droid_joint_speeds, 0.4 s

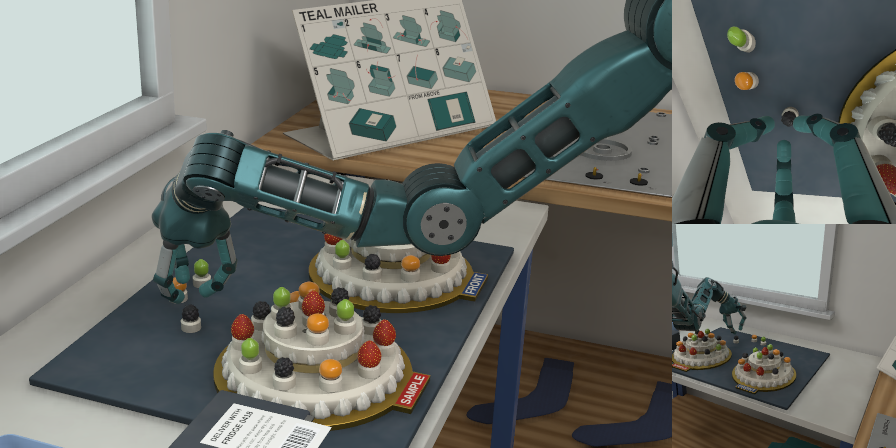R joints -38 43 67 -47 -82 -121, 597 263 81, 21 -11 -97, -87 42 -24, 27, tips 0 -22 152, 19 11 152, -19 11 152. Torso joints 678. Base. Camera -253 1100 684, 54 -74 -40, -81 -59 1

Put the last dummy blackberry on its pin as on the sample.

[0.00, -0.04, -0.02, 0.00, 0.08, 0.01, 0.80, 0.000, -0.005, 0.000, 0.006, 0.003, 0.000, -0.005, 0.003, 0.000, 0.000, 0.000, 0.000, 0.000]
